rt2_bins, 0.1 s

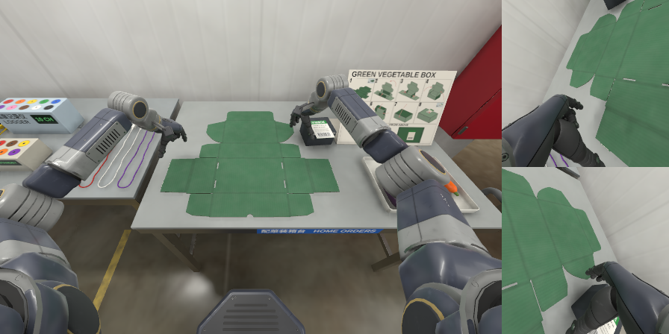R 714 -205 101, -4 -21 -98, 86 50 -14, 96, tips 15 -12 123, 21 106 124, 4 106 125, -13 107 122, -28 104 102. L 620 288 99, -4 22 -98, -86 50 14, 72, tips 15 12 123, 15 -105 124, 6 -44 75, -10 -40 66, -21 -38 60. Base. Head 0 50. Camera 111 0 590, 64 0 -77, 0 -100 0

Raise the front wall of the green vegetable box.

0 128 128 117 128 128 128 0 128 128 128 128 128 128 128 128 128 128 128 128 128 128 128 128 128 116 128 128 128 65 128 128 128 128 128 128 128 128 128 128 128 128 128 128 128 128 128 128 128 128
